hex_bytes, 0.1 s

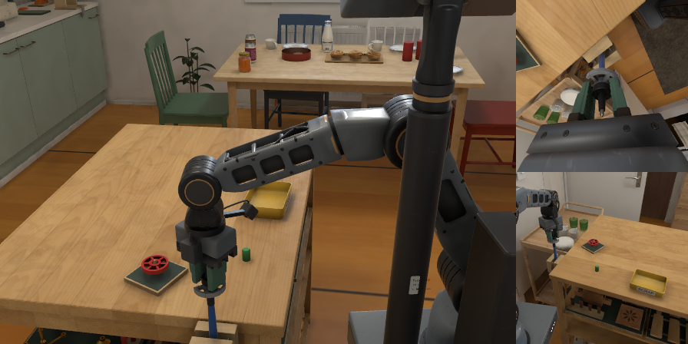R -101 586 770, -1 100 -1, 80 0 -59, 27. Base. Camera 1579, -1 44 90, 100 2 0

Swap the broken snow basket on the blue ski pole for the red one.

7FE7FB7FF7F1800556FEE800800800
